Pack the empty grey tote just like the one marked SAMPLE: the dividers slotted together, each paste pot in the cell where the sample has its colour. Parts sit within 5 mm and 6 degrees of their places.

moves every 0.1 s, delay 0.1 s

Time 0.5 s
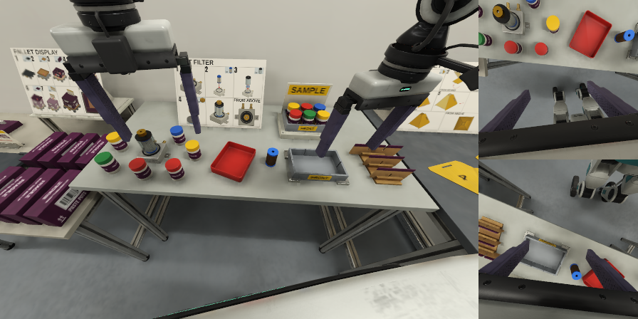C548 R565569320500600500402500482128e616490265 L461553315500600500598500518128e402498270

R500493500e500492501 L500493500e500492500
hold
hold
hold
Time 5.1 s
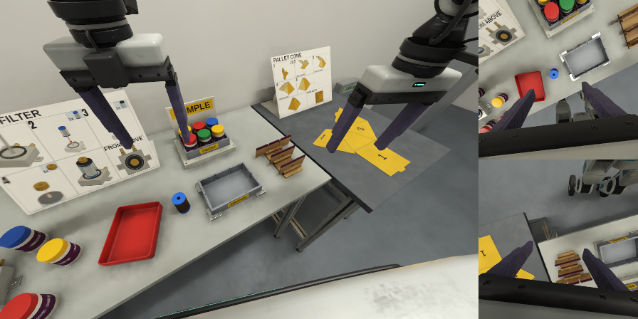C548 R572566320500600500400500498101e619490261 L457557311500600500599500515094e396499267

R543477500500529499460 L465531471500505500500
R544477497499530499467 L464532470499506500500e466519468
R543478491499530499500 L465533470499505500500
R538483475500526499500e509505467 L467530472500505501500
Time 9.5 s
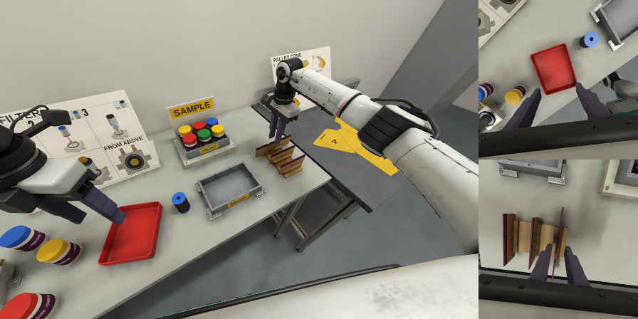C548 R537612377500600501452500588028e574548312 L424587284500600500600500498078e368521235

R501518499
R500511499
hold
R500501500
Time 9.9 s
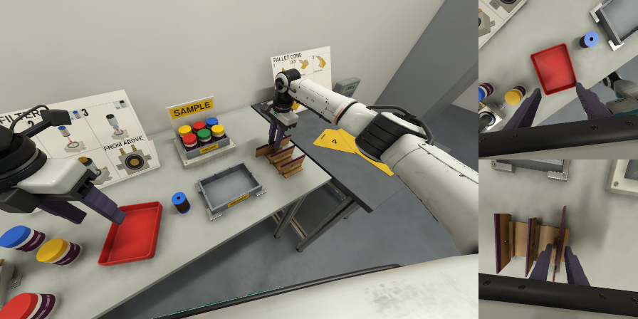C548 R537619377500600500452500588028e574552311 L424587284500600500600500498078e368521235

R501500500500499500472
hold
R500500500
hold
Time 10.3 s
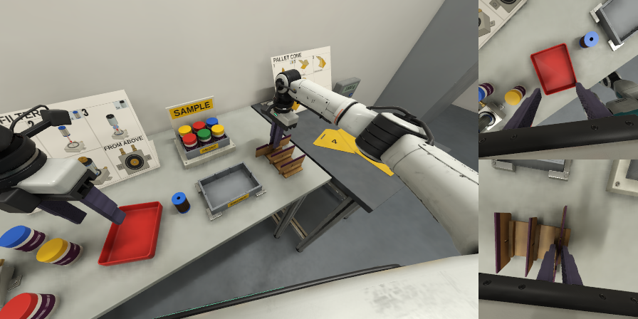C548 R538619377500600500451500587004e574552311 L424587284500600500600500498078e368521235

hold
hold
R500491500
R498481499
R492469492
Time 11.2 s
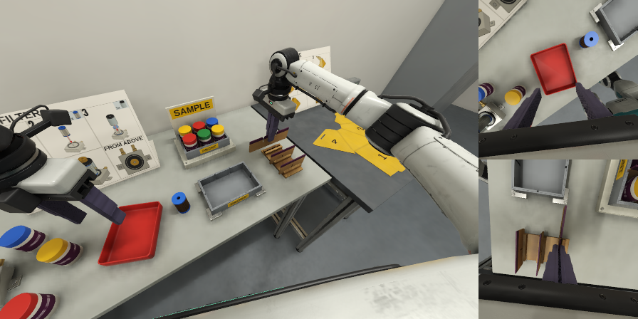C548 R527603367500600501452499588002e577547311 L424587284500600500600500498078e368521235

R455497453e492503501
R454501452e487502502
R455502453e483495504
R458505455e480496504
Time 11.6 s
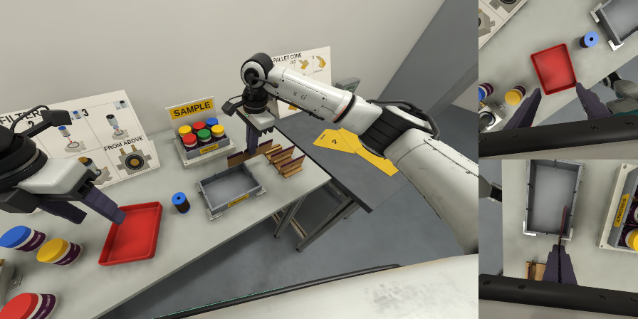C548 R508601346500600501452499587002e574549311 L424587284500600500600500498078e368521235

R461507460
R470512468
R479515478
R489515489
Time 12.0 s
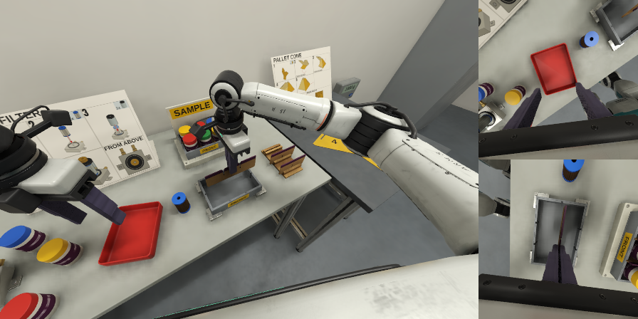C548 R493605330500600500452500587002e566549313 L424587284500600500600500498078e368521235

R497512497
R499506500
R500502500
hold
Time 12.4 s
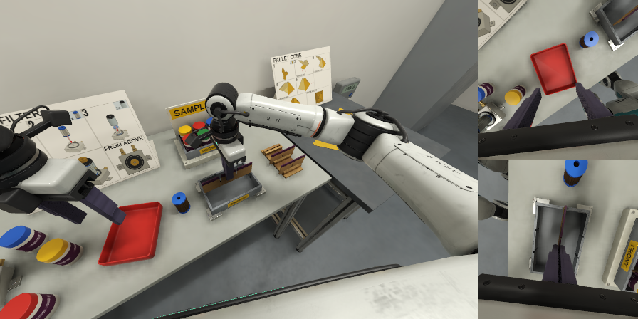C548 R491609328500600500452500587002e564552312 L424587284500600500600500498078e368521235

hold
R501501500
R501502500
R500503500
R500504500
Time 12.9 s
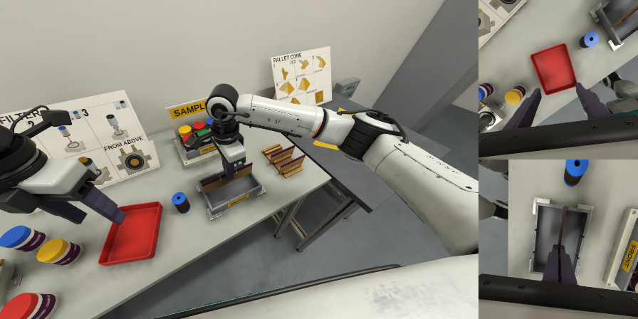C548 R491610328500600500452500587002e564552312 L424587284500600500600500498078e368521235

R501504500
R501503500500499500500
R500503500
R499504500500501500500
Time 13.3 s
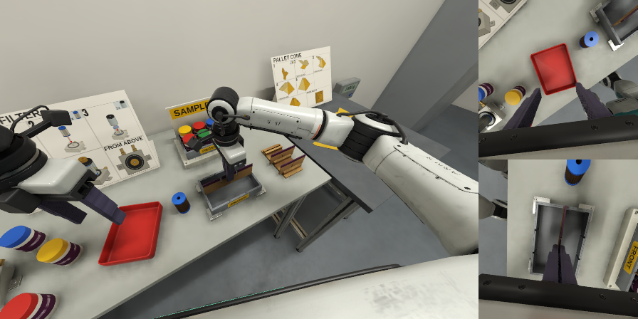C548 R492612328500600500451500587002e564553312 L424587284500600500600500498078e368521235

R499503500
hold
hold
R500505500
R500510500
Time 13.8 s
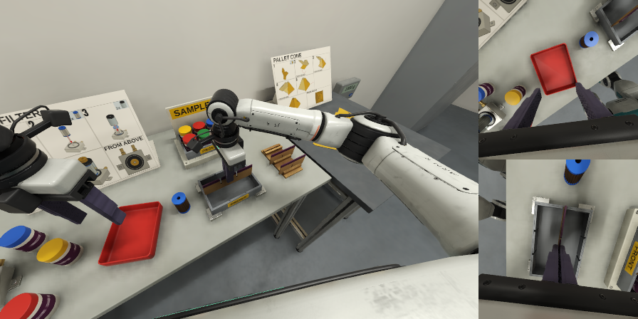C548 R491613328500600500452500588002e564553312 L424587284500600500600500498078e368521235

R500513500
R500513500
R500511500
R500507500500500500526
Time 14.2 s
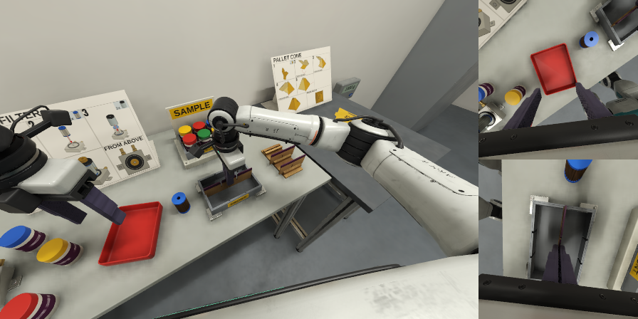C548 R491618328500600500452500588002e564556311 L424587284500600500600500498078e368521235

R500504500
hold
hold
hold
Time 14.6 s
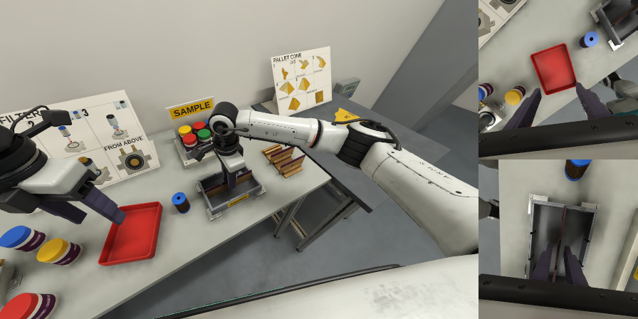C548 R492620328500600500452500588028e564557311 L424587284500600500600500498078e368521235

hold
R500492500
R501483500
R504471502
R509462506
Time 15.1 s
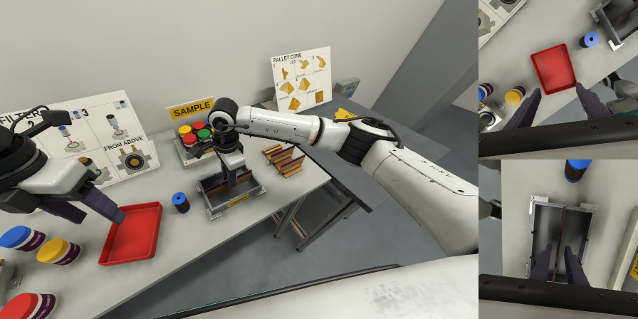C548 R492616328500600500452500588028e565555311 L424587284500600500600500498078e368521235

R523463516
R537471525
R545482530
R548491531
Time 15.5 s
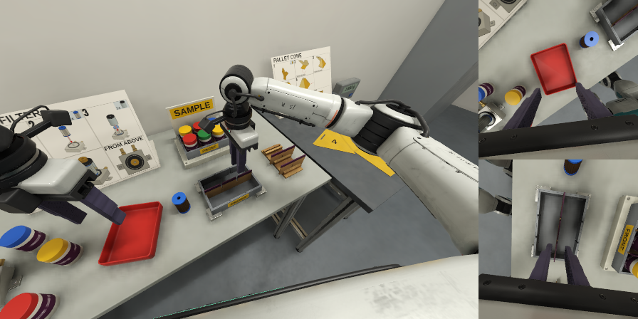C548 R501601335500600500452500588028e572547312 L424587284500600500600500498078e368521235

R549497532
R549499533
R548501533
R548503532
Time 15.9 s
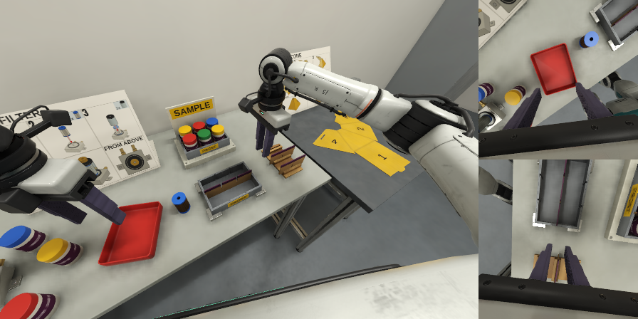C548 R523599349500600500452500588028e585545309 L424587284500600500600500498078e368521235

R546506531
R543510528
R533516521501499500500
R522520515
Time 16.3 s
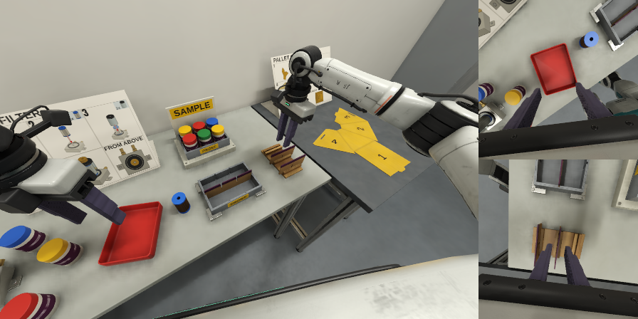C548 R543601363500600499452500588028e592544307 L424587284500600500600500498078e368521235

R511518508
R503513502
R501506500
hold
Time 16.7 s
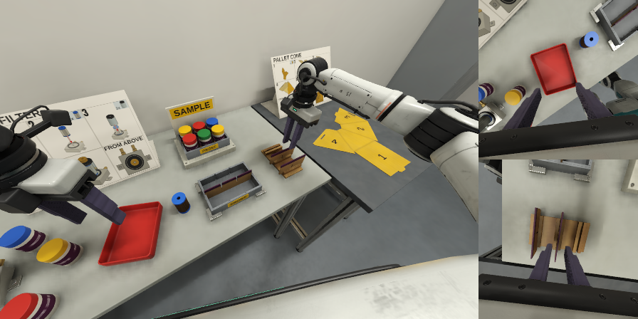C548 R549609366499600500451500587028e593546306 L424587284500600500600500498078e368521235

hold
R499500500
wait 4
R499500500
hold
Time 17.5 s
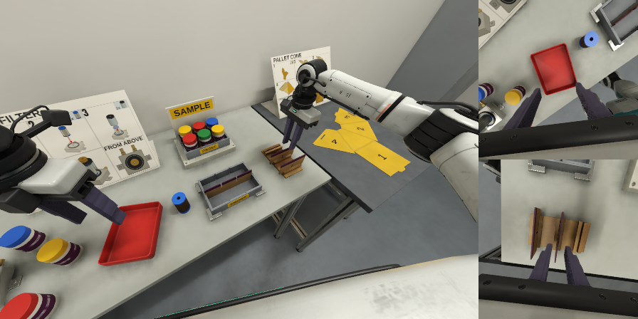C548 R549609366500600500451500587028e593547306 L424587284500600500600500498078e368521235

hold
hold
R501505500
R501510499
R501517499
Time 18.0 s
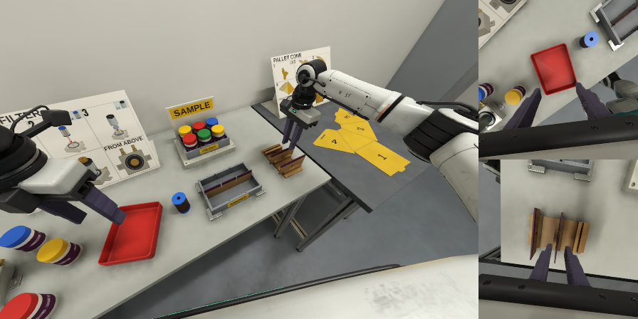C548 R549610367500600500451500587028e593547306 L424587284500600500600500498078e368521235

R500520499
R500517499
R500511499500501499500
hold
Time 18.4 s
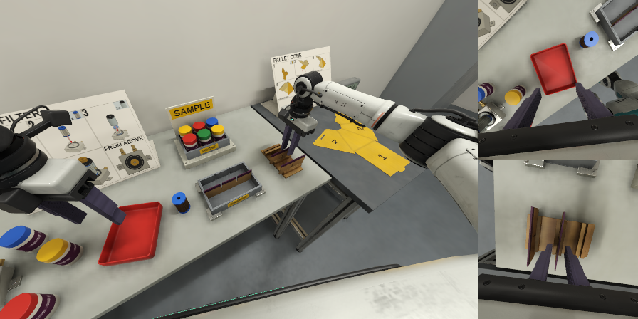C548 R549617366500600500451500587028e593550305 L424587284500600500600500498078e368521235

R500501500500500500500
hold
R500500500500500500472
hold
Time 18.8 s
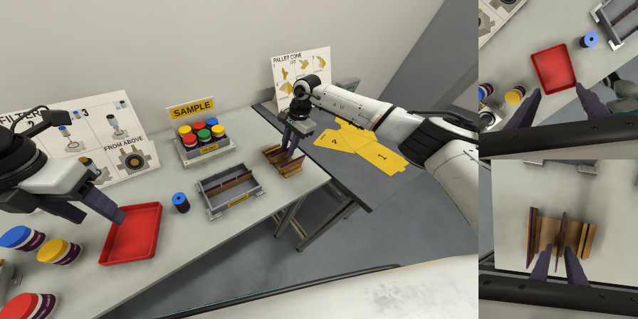C548 R549619366500600500451500587028e593551305 L424587284500600500600500498078e368521235

hold
hold
hold
hold
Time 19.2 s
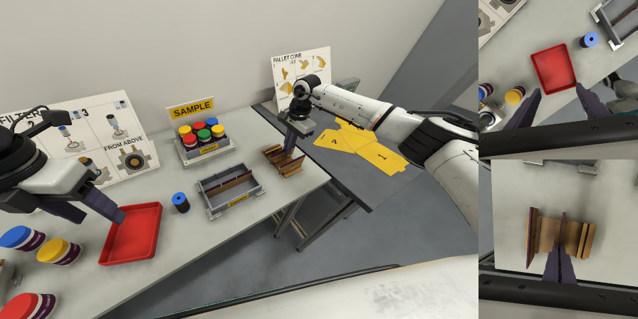C548 R549619366501600500452500587002e593550305 L424587284500600500600500498078e368521235

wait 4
R501500500
hold
hold
hold
R500492500
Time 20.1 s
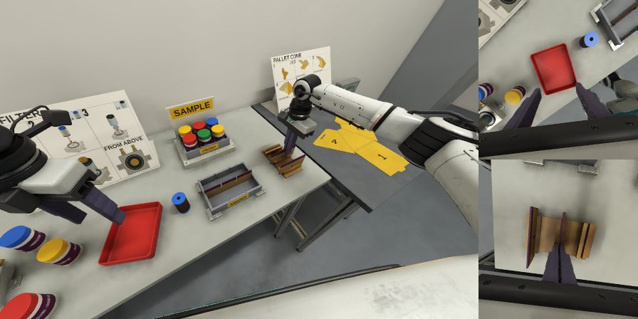C548 R549619366500600500451500587002e593550305 L424587284500600500600500498078e368521235

R500480500
R496464497500503500500
R489453492500508500500
R476454483499517500500
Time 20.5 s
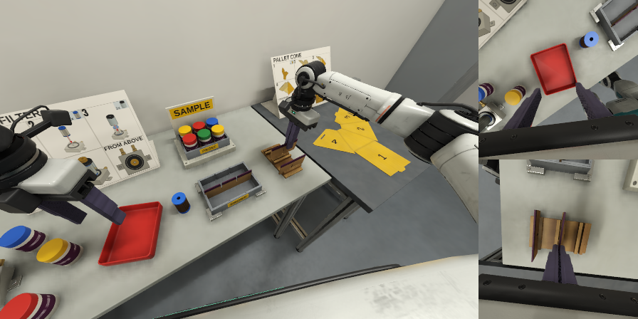C548 R547604364500600501457499590002e594545306 L424587284500600500600500498078e368521235

R463463473499526500500
R457476468500531500500
R454487466499533500500e486494506
R454494465499534501500e482492508
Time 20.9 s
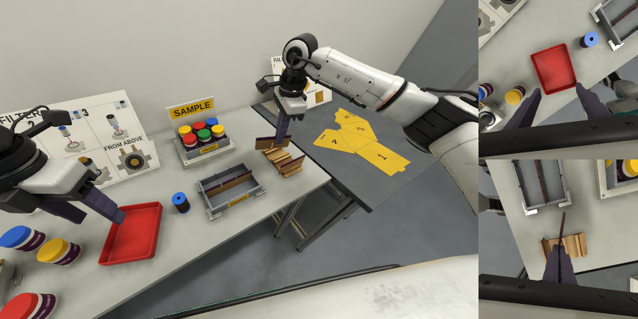C548 R532593353501600501493499600002e591542308 L424587284500600500600500498078e368521235

R453498466499534501500e480489508
R454500466500534501500e477492508
R454501466500535500500
R454505465499535500500
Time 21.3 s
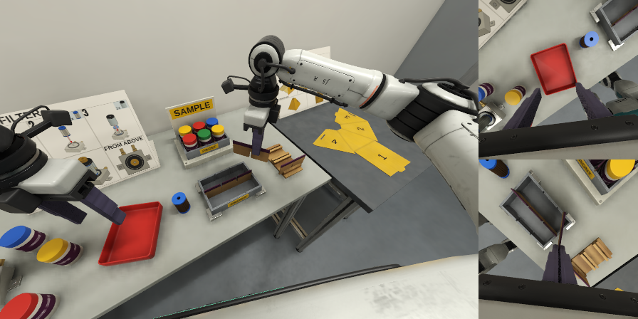C548 R511592338500600501544499590002e582538311 L424587284500600500600500498078e368521235

R454509466499534501500
R458516469500531501500
R464523473500527500500
R476528483500518500500
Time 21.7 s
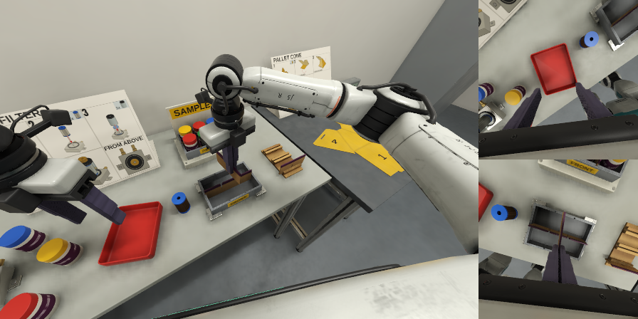C548 R492597324501600500581500559002e567541314 L424587284500600500600500498078e368521235

R489529493500508501500
R497523498500503501500
R500514499
R500506500
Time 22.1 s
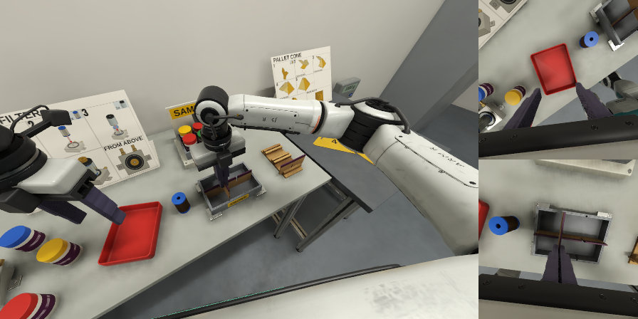C548 R487608320500600499588500548002e562547313 L424587284500600500600500498078e368521235

hold
hold
hold
R500501500
R499503500
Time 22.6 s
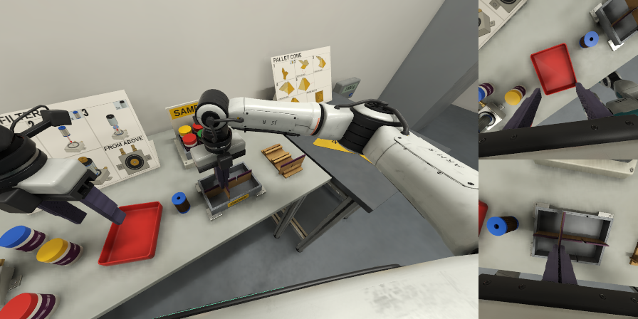C548 R487609320500600500587500548002e562548313 L424587284500600500600500498078e368521235

R499503500
R500503500
R500504500
R500504500
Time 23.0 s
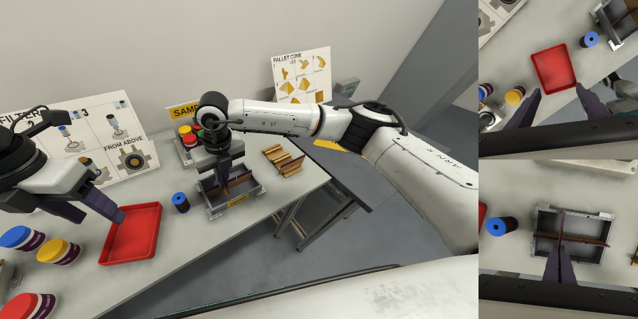C548 R487610320500600500587500548002e562548313 L424587284500600500600500498078e368521235

R500504500
R500505500
hold
hold
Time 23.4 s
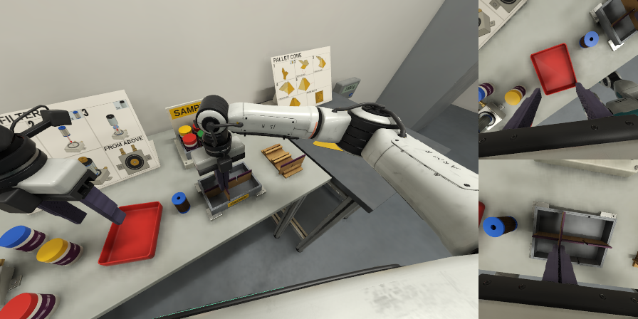C548 R487612320500600500587500549002e562549313 L424587284500600500600500498078e368521235

hold
R500504500
R500510500
R500514500
